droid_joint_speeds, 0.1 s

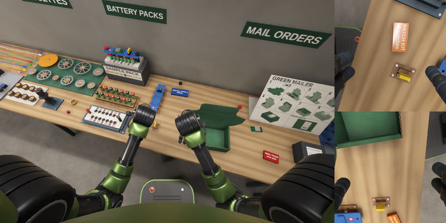R joints -31 -11 129 -27 -88 -142, 400 -88 162, 0 0 -100, -97 23 0, 114, tips 0 -66 146, 12 65 147, -12 65 146. L joints -24 -7 121 -23 -80 -163, 446 134 140, 0 19 -98, 100 0 0, 99, tips 0 59 146, 12 -57 147, -12 -57 147. Torso joints 749. Base. Head 0 60. Camera 102 3 878, 49 0 -87, 0 -100 0

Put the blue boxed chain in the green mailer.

[0.01, -0.01, 0.00, 0.01, 0.01, -0.01, 0.09, 0.000, 0.000, 0.000, 0.000, 0.000, 0.000, 0.000, 0.000, 0.000, -0.01, 0.01, -0.01, -0.01, -0.01, 0.01, 0.21, 0.000, 0.000, 0.000, 0.000, 0.000, 0.000, 0.000, 0.000, 0.000, 0.000, 0.107, 0.141, 0.11, 0.00, 0.00]
